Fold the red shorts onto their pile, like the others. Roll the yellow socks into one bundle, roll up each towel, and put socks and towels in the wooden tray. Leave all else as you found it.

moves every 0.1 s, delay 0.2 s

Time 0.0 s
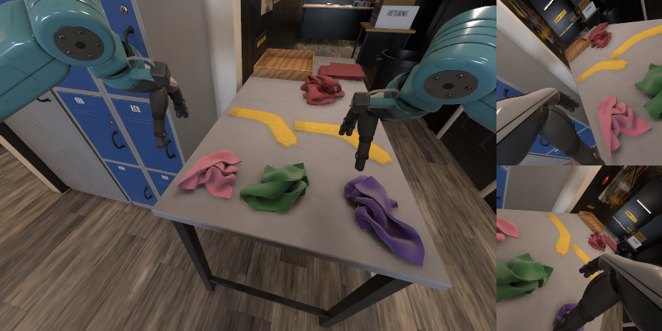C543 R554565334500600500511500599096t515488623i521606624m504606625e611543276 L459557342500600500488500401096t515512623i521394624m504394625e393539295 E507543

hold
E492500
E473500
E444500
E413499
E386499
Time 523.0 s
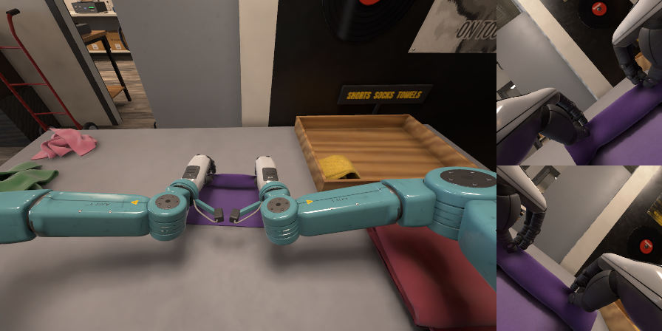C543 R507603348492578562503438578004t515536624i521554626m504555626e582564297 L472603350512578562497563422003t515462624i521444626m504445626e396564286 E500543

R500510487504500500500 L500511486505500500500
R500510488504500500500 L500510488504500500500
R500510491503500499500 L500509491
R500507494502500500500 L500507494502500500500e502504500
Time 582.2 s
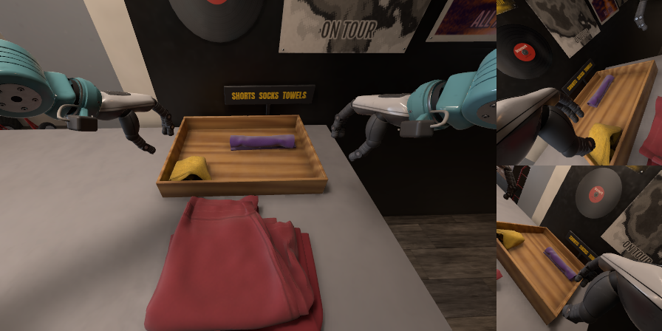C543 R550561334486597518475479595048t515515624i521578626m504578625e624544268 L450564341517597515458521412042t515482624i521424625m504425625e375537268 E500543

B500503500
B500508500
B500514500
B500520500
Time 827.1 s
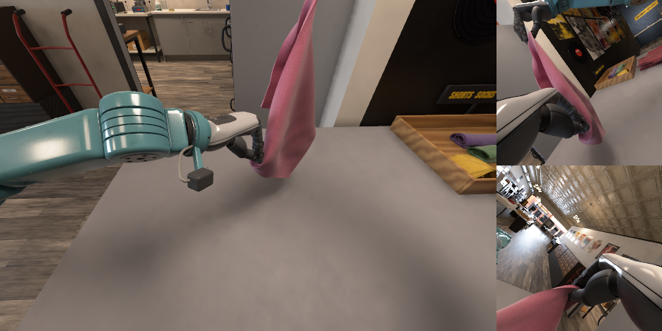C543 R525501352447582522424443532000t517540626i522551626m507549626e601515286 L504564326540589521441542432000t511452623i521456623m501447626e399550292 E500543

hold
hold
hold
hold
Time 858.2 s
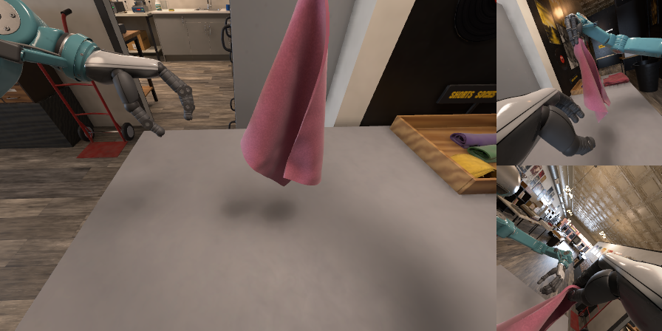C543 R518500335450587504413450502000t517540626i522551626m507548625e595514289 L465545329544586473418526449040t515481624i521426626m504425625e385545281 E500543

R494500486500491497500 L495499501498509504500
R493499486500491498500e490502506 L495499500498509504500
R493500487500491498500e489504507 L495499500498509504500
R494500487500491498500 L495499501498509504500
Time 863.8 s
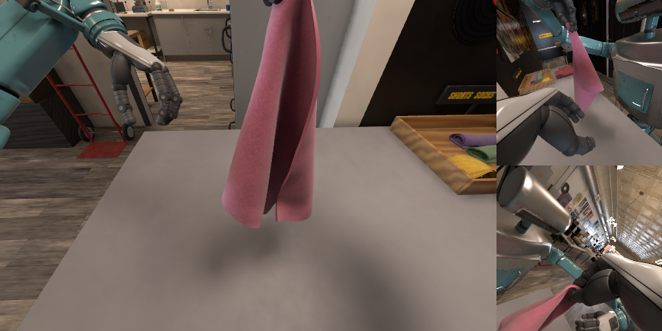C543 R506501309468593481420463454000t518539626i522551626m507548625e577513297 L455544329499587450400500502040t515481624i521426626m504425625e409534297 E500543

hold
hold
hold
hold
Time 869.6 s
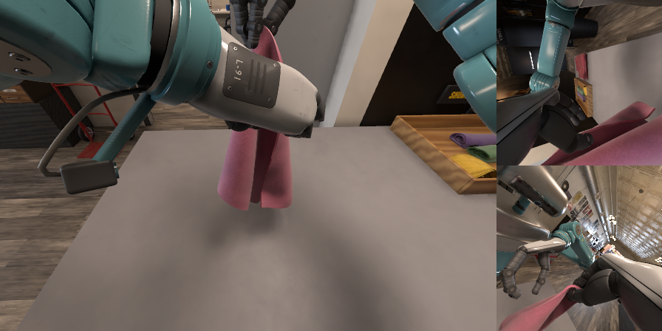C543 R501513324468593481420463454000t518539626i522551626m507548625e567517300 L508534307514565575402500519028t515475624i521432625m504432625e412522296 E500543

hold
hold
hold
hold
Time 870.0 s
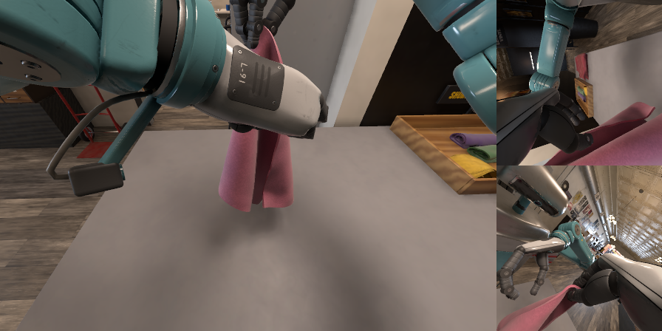C543 R501513324468593481420463454000t518539626i522551626m507548625e567517300 L508534307514565575402500519028t515475624i521432625m504432625e412522297 E500543

hold
hold
hold
hold
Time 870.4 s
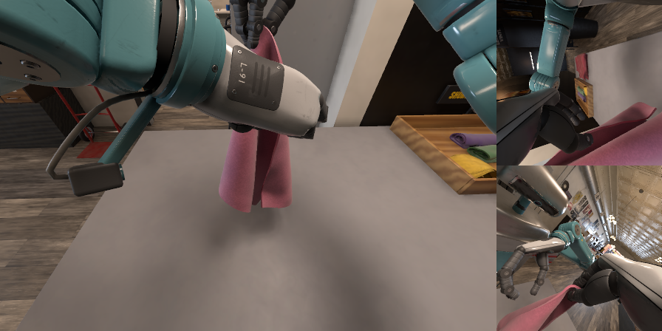C543 R501513324468593481420463454000t518539626i522551626m507548625e567517300 L508534307515565575402500519028t515475624i521432625m504432625e412522297 E500543

hold
hold
hold
hold
hold
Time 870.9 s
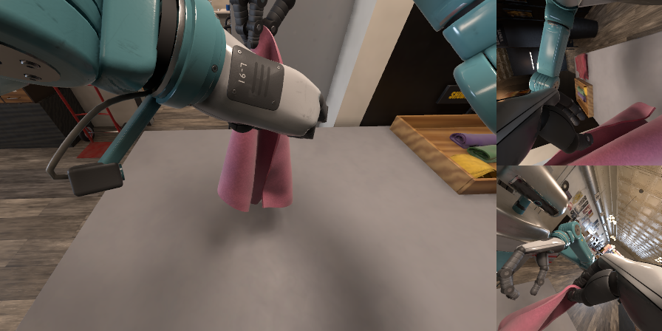C543 R501513324468593481420463454000t518539626i522551626m507548625e567517300 L508534307515565575402500519028t515475624i521432625m504432625e412522297 E500543

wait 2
L500502501
L501505503
L501509506
L502511507
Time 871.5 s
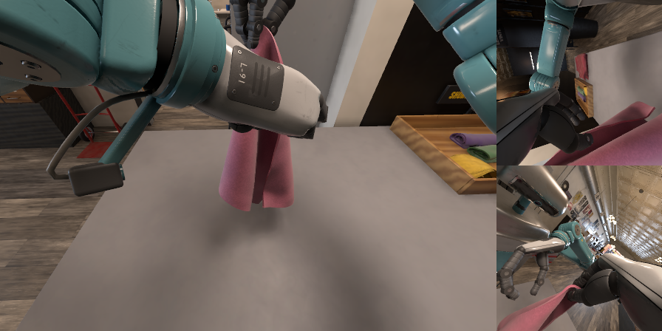C543 R501513324468593481420463454000t518539626i522551626m507548625e567517300 L508535307515565575402500519028t515475624i521432625m504432625e412523297 E500543

L502511508501500500500
L502510509
L502511510
L502510510
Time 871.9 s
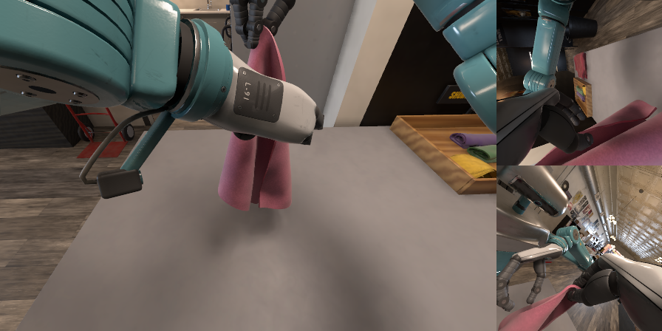C543 R501513324468593481420463454000t518539626i522551626m507548625e567516300 L509538310515564575402500519028t515475624i521432625m504432625e412526297 E500543

L503509510
L503508510
L502507508
L501505506e499502500
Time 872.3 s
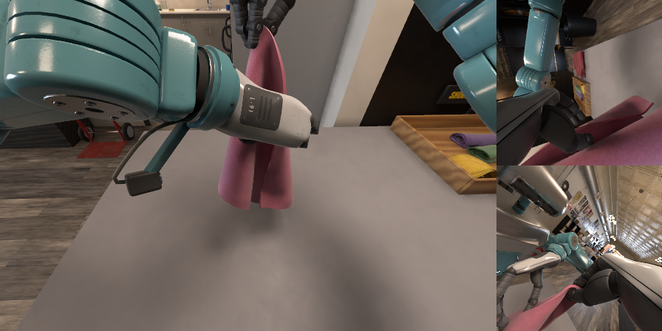C543 R501513324468593481420463454000t518539626i522551626m507548625e567516300 L510543315514564575402500519028t515475624i521432625m504432625e412530298 E500543

Le499498499
L500500501
hold
R500501500
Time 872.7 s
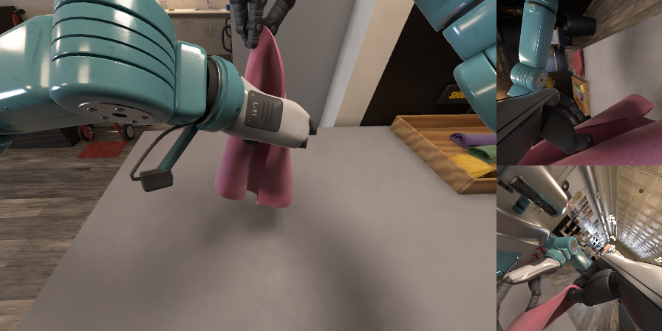C543 R501513324468593481420463454000t518539626i522551626m507548625e567516300 L510545317515564576402500519028t515475624i521432625m504432625e412531298 E500543

hold
hold
hold
hold
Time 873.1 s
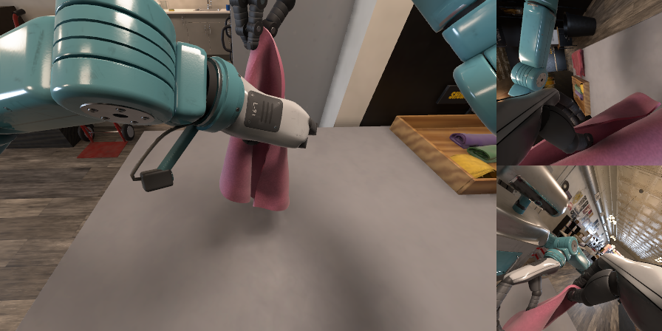C543 R501513324468593481420463454000t518539626i522551626m507548625e568517300 L510545317515564576402500519028t515475624i521432625m504432625e412531298 E500543

hold
hold
hold
hold
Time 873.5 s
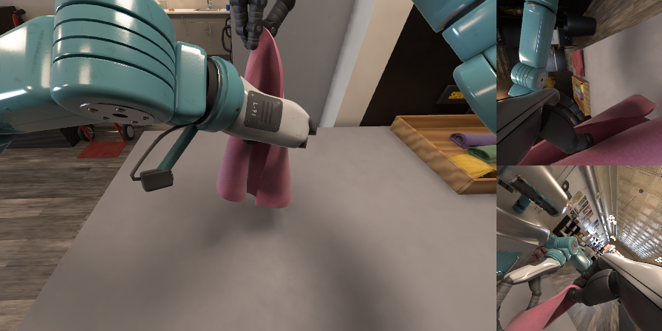C543 R501513324468593481420463454000t518539626i522551626m507548625e568517300 L510545317515564576402500519028t515475624i521432625m504432625e412531298 E500543

hold
hold
hold
hold
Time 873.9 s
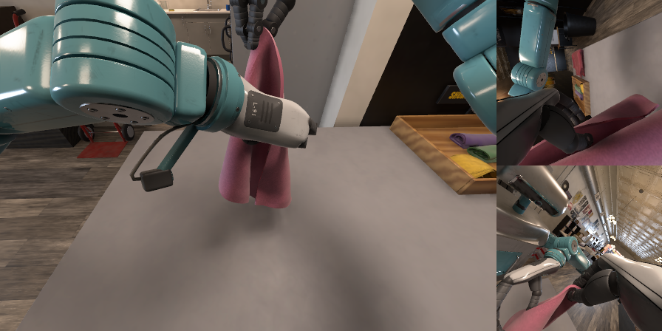C543 R501513324468593481420463454000t518539626i522551626m507548625e568517300 L510545317515564576402500519028t515475624i521432625m504432625e412531298 E500543

hold
hold
hold
Lt500496500i500504500m500503500
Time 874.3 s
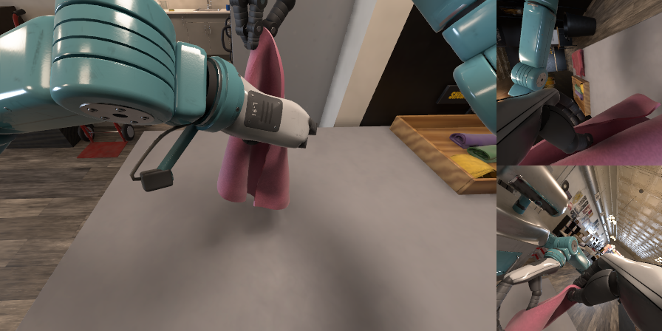C543 R501513324468593481420463454000t518539626i522551626m507548625e568517300 L510545317515564576402500519028t515475624i521432625m504432625e412531298 E500543

Lt500495500i500505500m500505500
Li500505500
Lt500496500i500505500m500505500
Lt500496500i500505500m500505500
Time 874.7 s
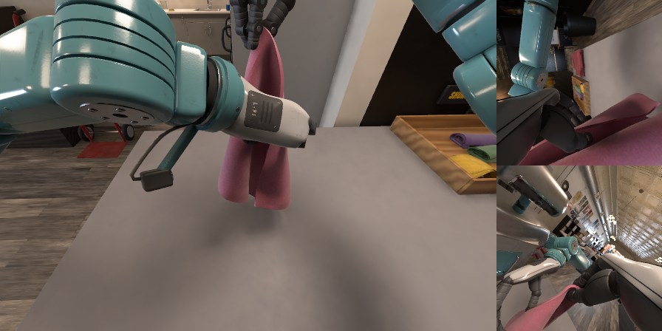C543 R501513324468593481420463454000t518539626i522551626m507548625e568517300 L510545317515564576402500519021t515471624i521436625m504435625e412531298 E500543

Li500505500m500505500
Lt500496500i500505500m500505500
Lt500496500i500505500m500505500
Lt500496500i500505500m500505500
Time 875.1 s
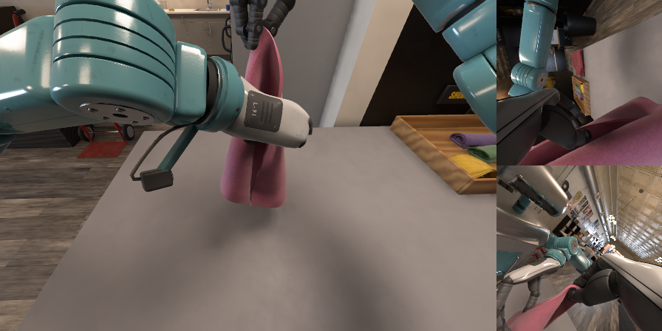C543 R501513324468593481420463454000t518539626i522551626m507548625e568517300 L510545317515564576402500519011t516467624i521441625m504441625e412531298 E500543

Lt499496500i500506500m500505500
Lt499496500i500506500m500505500
Lt500495500i500507499m500505500
Lt500493500m500506500
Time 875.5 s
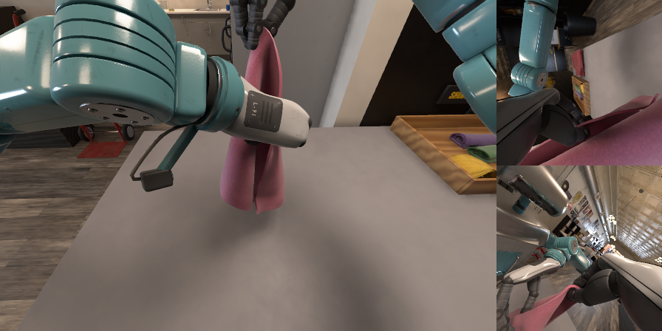C543 R501513324468593481420463454000t518539626i522551626m507548625e568517300 L510545317515564576402500519002t516463625i521446626m504446625e412531298 E500543

Lt500494498m500502499
Lt502480493i498514494m501506496
Lt503469486i497522490m501510494
Lt504463482i496525487m501513493
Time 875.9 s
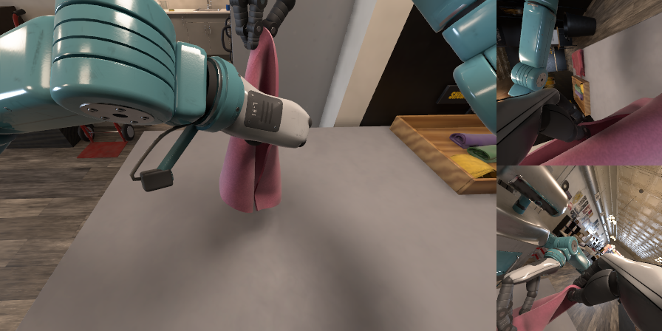C543 R501513324468593481420463454000t518539626i522551626m507548625e568517300 L510545317515564576402500519000t515464626i522448626m504449627e412531298 E500543

hold
hold
Lm502510494
Lm502510494
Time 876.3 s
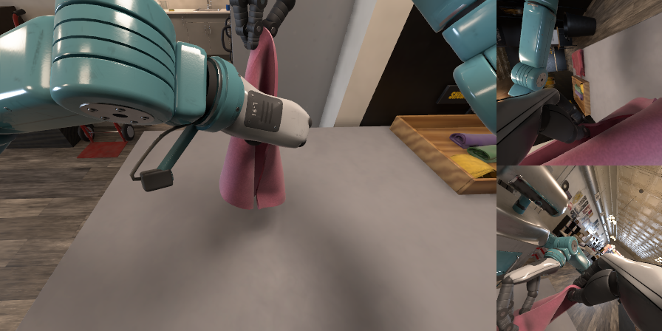C543 R501513324468593481420463454000t518539626i522551626m507548625e568517300 L510545317515564576402500519000t515463625i522450625m503452625e412531298 E500543

Lt504463482
hold
hold
hold
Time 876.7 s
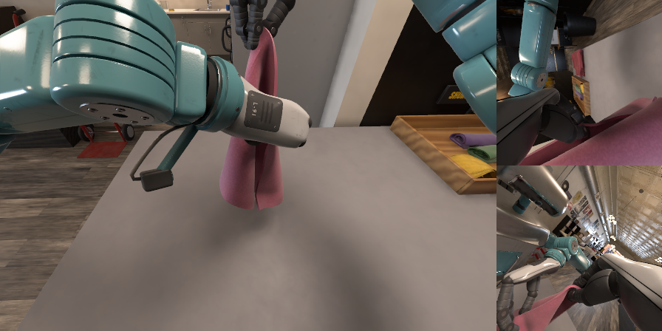C543 R501513324468593481420463454000t518539626i522551626m507548625e568517300 L510545317515564576402500519000t515463625i522450625m503452625e412531298 E500543

hold
hold
hold
hold
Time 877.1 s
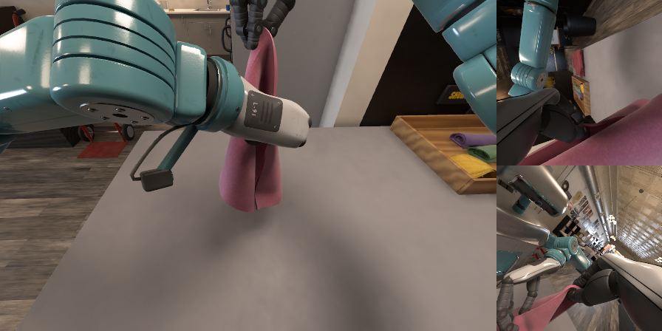C543 R501513324468593481420463454000t518539626i522551626m507548625e568517300 L510545317515564576402500519000t515463625i522450625m504452625e412531298 E500543

hold
hold
hold
hold
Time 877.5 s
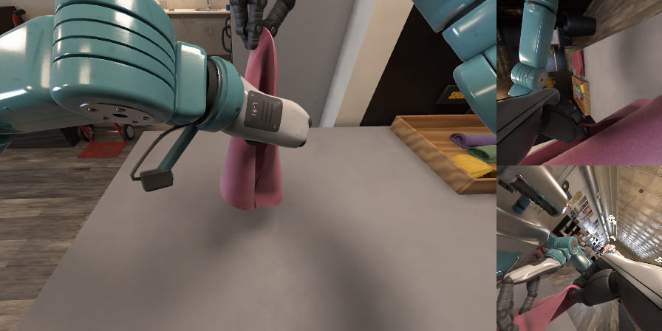C543 R501513324468593481420463454000t518539626i522551626m507548625e568517300 L510545317515564576402500519000t515463625i522450625m504452625e412531298 E500543

hold
hold
hold
hold
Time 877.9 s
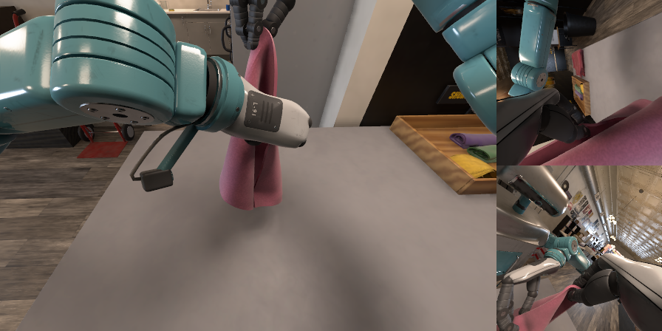C543 R501513324468593481420463454000t518539626i522551626m507548625e568517300 L510545317515564576402500519000t515463625i522450625m504452625e412531298 E500543

hold
hold
hold
R499500501 L499499498497499501500
R498500503500501500500 L498497496494499501500
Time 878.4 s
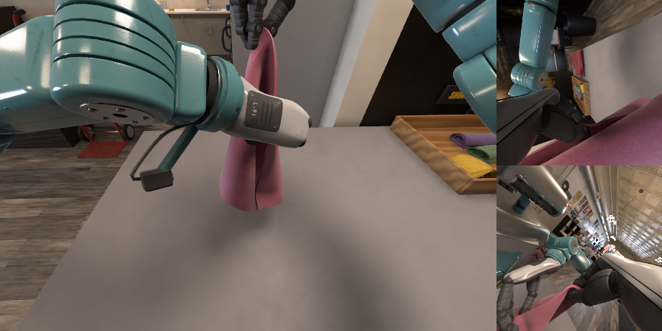C543 R501513324468593481420463454000t518539626i522551626m507548625e568517300 L510545317515564576402500519000t515463625i522450625m504452625e412531298 E500543

R497500505500503499500 L498495493490499501500
R497501507500504499500 L496494492487499502500
R497502507501504499500 L496493492486499503500
R496502507501504500500 L496493492486499503500
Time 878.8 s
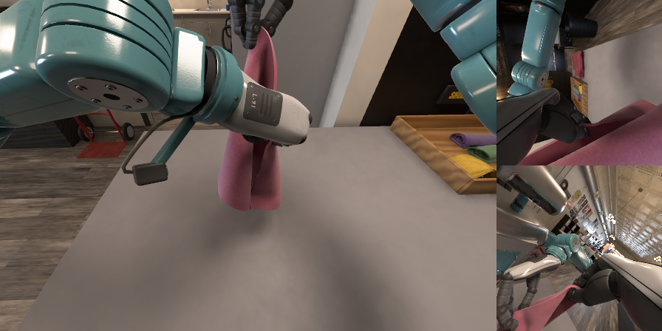C543 R500513325468593482418463455000t518539626i522551626m507548625e567516300 L510544315513570570402500518000t515463625i522450625m504452625e413529298 E500543

R496502507500504500500 L495493492487498502500
R496503508500504499500 L494492493487498502500
R496504508500504499500 L494492494486498502500
R496505507501504499500 L494492495486498502500
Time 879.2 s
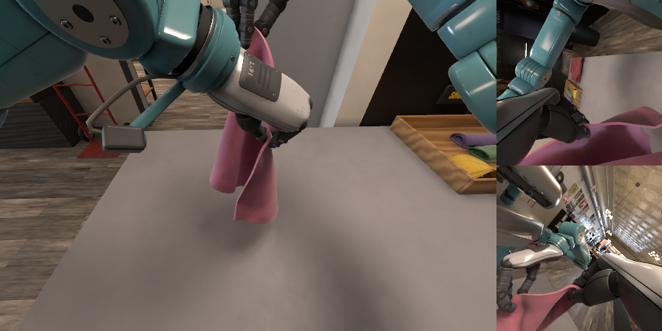C543 R499514329467593485415464461000t518539626i522551626m507548625e565516300 L507541310508585552401500515000t515463625i522450625m504452625e414525298 E500543

R496506507501504499500 L494492496486499502500
R497506507500504499500 L493492496486499502500
R496506507500504500500 L493492498486498502500
R496506507501504500500 L493492500486498502500
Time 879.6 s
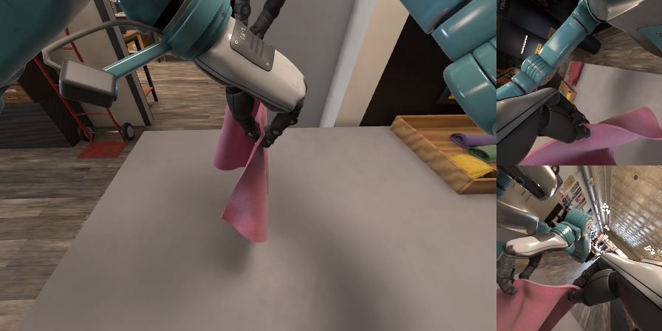C543 R497517332468594487413466466000t518539626i522551626m507548625e565517300 L504538307505594533401500513000t515463625i522451625m504452625e415524298 E500543

R496507507501504499500 L493492501487499502500
R496508508500504499500 L492492501487499502500
R496509507500504499500 L491492502486498502500
R496510507500504499500 L492493502486498501500
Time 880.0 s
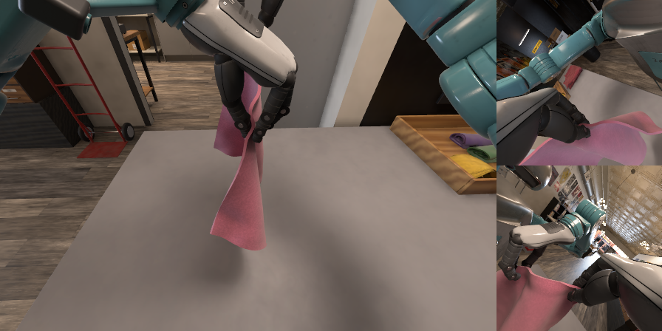C543 R495519335468594490410467471000t518539626i522551626m507548625e564518300 L501535306501599513401500511000t515463625i522451625m504452625e416524298 E500543

R497510507500504499500 L492493502486498501500
R496510507500504500500e503502501 L492493503486498502500
R496511508501504500500 L491494505486499502500e502498500
R496511508501504499500 L491495507487499501500
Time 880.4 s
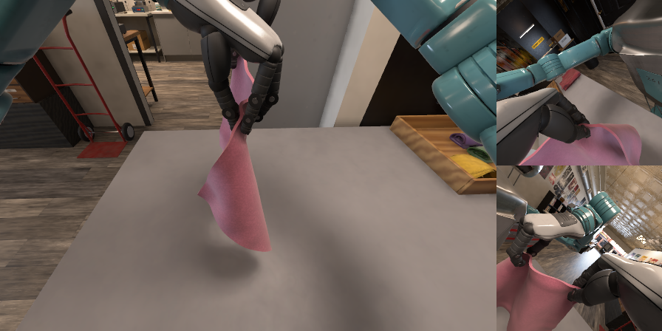C543 R494523338469595491409468476000t518539626i522551626m507548625e565520301 L498532306500600495400500508000t515463625i522451625m504452625e417524299 E500543

R496512507500505499500 L491495509487498501500
R496513507500504499500 L492496509487498501500
R498511506500503500500 L493497508489499501500
R498508504500503500500 L495498506492499501500
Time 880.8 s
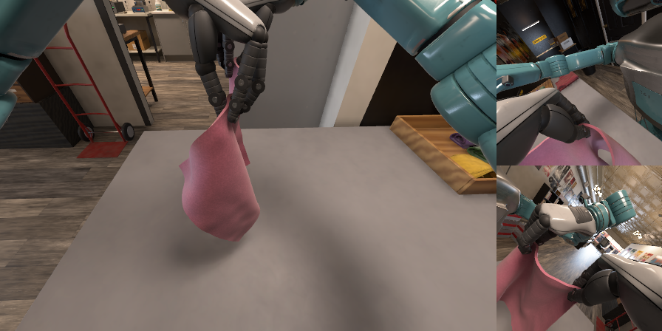C543 R492528341469595494407469481000t518539626i522551626m507548625e566521301 L494529308498597474400500506000t515463625i522451625m504452625e419524299 E500543

L497499503
L499500501499500500500
R499500500 L500500500
hold
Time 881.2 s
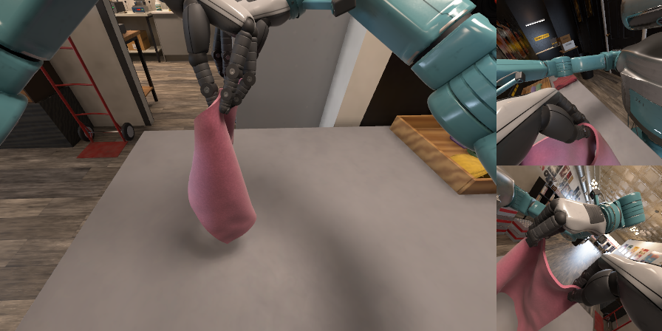C543 R491532343469595495406469485000t518539626i522551626m507548625e567523302 L491528311498593463400500505000t515463625i522451625m504452625e420525300 E500543

hold
hold
hold
hold
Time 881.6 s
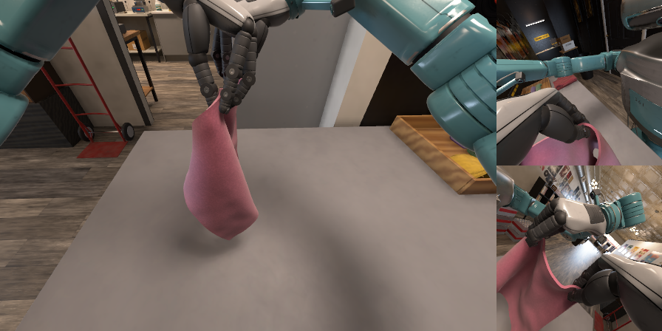C543 R491532343469595495406469485000t518539626i522551626m507548625e566523302 L491528311498593462400500505000t515463625i522451625m504452625e420525300 E500543

hold
hold
hold
hold
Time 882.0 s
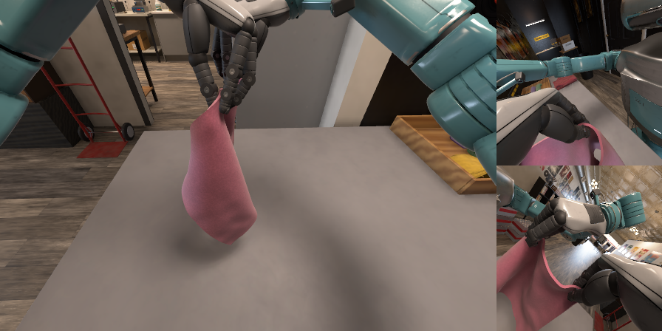C543 R491532343469595495406469485000t518539626i522551626m507548625e566523302 L491528311498593463400500505000t515463625i522451625m504452625e420525300 E500543

hold
hold
hold
hold
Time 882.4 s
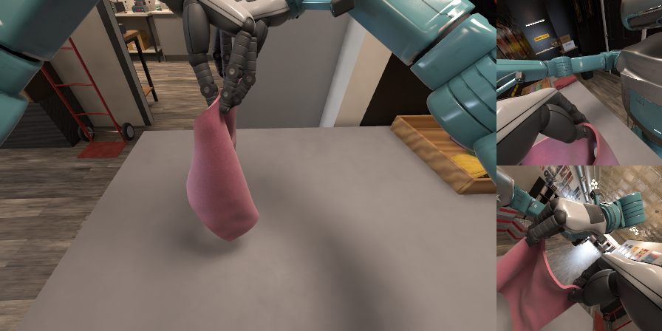C543 R491532343469595495406469485000t518539626i522551626m507548625e566523302 L491528311498593463400500505000t515463625i522451625m504452625e420525300 E500543

hold
hold
hold
hold
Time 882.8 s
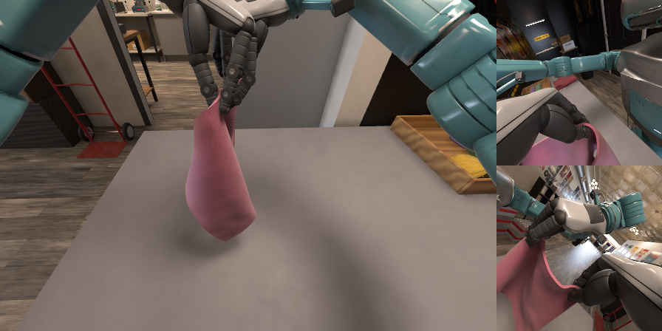C543 R491532343469595495406469485000t518539626i522551626m507548625e566523302 L491528311498593463400500505000t515463625i522451625m504452625e420525300 E500543

hold
hold
hold
hold
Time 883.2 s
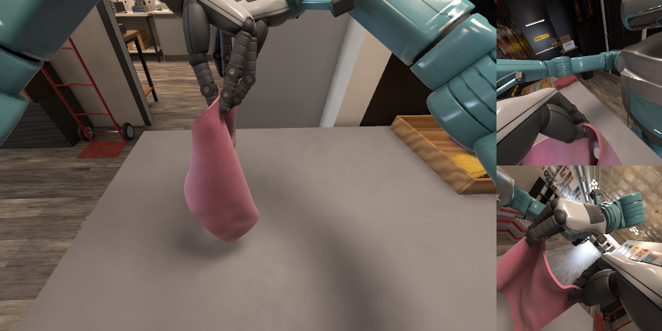C543 R491532343469595495406469485000t518539626i522551626m507548625e566523302 L491528311498593463400500505000t515463625i522451625m504452625e420525300 E500543

hold
hold
hold
hold
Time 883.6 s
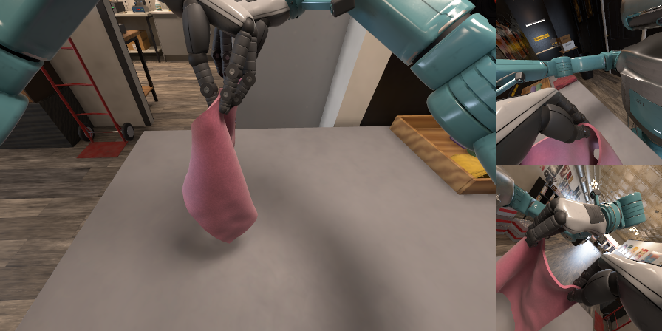C543 R491532343469595495406469485000t518539626i522551626m507548625e566523302 L491528311498593463400500505000t515463625i522451625m504452625e420525300 E500543

hold
hold
hold
hold
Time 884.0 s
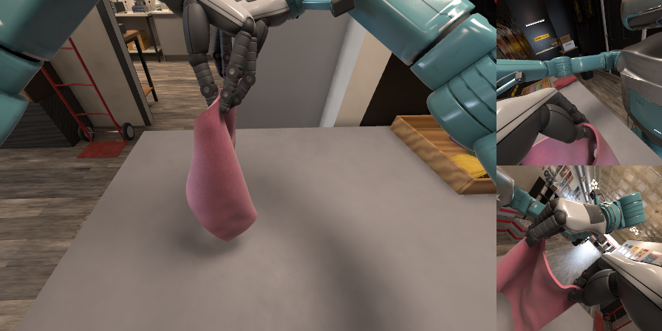C543 R491532343469595495406469485000t518539626i522551626m507548625e566523302 L491528311498593463400500505000t515463625i522451625m504452625e420525300 E500543

hold
hold
hold
hold
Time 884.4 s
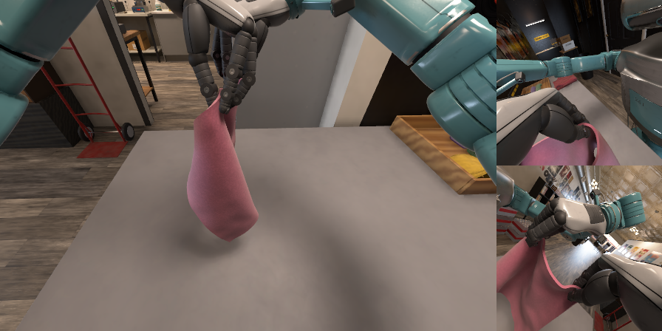C543 R491532343469595495406469485000t518539626i522551626m507548625e566523302 L491528311498593463400500505000t515463625i522451625m504452625e420525300 E500543

hold
hold
hold
hold
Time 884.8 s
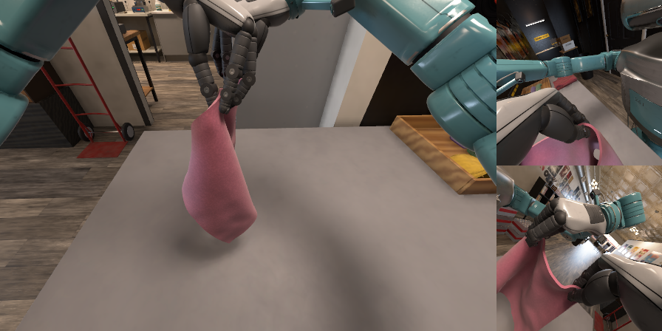C543 R491532343469595495406469485000t518539626i522551626m507548625e566523302 L491528311498593463400500505000t515463625i522451625m504452625e420525300 E500543

hold
hold
hold
hold
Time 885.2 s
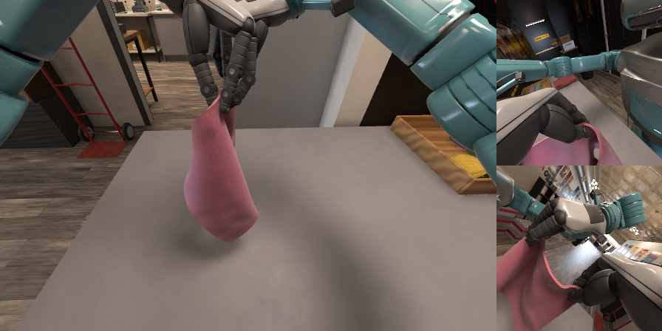C543 R491532343469595495406469485000t518539626i522551626m507548625e566523302 L491528311498593463400500505000t515463625i522451625m504452625e420525300 E500543

hold
hold
hold
hold
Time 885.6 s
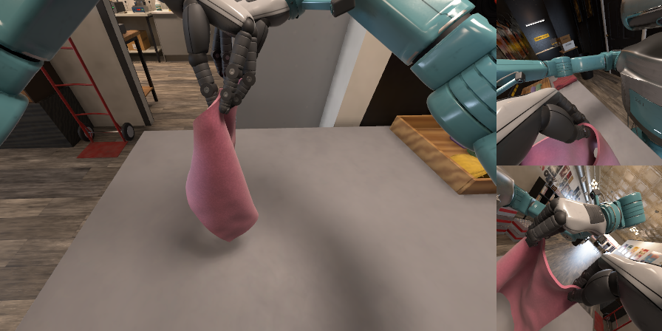C543 R491532343469595495406469485000t518539626i522551626m507548625e566523302 L491528311498593463400500505000t515463625i522451625m504452625e420525300 E500543

hold
hold
R499504499 L499504499
R497509499 L497510498501499500500
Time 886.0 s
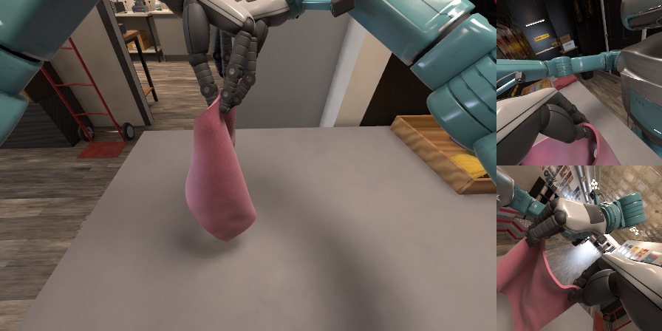C543 R491532343469595495406469485000t518539626i522551626m507548625e566523302 L491528311498593463400500505000t515463625i522451625m504452625e420525300 E500543

R497515498500501500500 L496515497502498500500
R497519497500502500500 L497519496503498500500
R498520497500502500500 L498521496504498500500
R499519497500502500500 L499521496504499499500
